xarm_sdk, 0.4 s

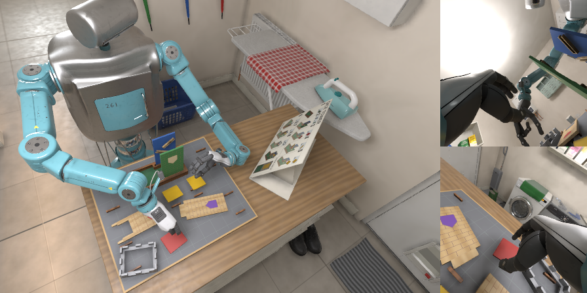R 661 -17 948, -4 21 -98, 98 18 0, 35, tips 15 13 125, 15 82 125, 6 43 74. L 549 131 1021, 18 -94 -29, 7 30 -95, 40, tips 15 -21 125, 21 -77 126, 4 -74 125. Base. Camera 954 -114 1814, -47 39 -79, 51 85 12
right.set_servo_cartesian([661.5, -16.8, 948.5, -179.9, -12.4, 100.1])
right.set_gripper_position(309)
right.move_thumb(15.1, 12.6, 124.7)
right.move_index(15.1, 81.8, 125.5)
right.move_middle(5.8, 43.2, 73.7)
left.set_servo_cartesian([548.5, 131.4, 1020.7, -106.7, 7.0, -171.3])
left.set_gripper_position(354)
left.move_thumb(14.8, -20.6, 124.5)
left.move_index(21.1, -77.3, 125.6)
left.move_middle(4.3, -73.8, 125.3)
base.move(0.0, 0.0, 0.0)

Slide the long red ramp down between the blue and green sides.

right.set_servo_cartesian([697.5, -25.4, 925.6, -180.4, -14.9, 99.8])
right.set_gripper_position(330)
right.move_thumb(15.1, 10.6, 124.7)
right.move_index(15.2, 82.8, 125.5)
right.move_middle(5.8, 43.1, 73.9)
left.set_servo_cartesian([548.1, 131.7, 1019.7, -106.8, 7.0, -171.4])
left.set_gripper_position(238)
left.move_thumb(14.8, -26.1, 124.5)
left.move_index(21.2, -68.3, 125.5)
left.move_middle(4.3, -66.4, 125.3)
base.move(0.0, -0.2, 0.0)
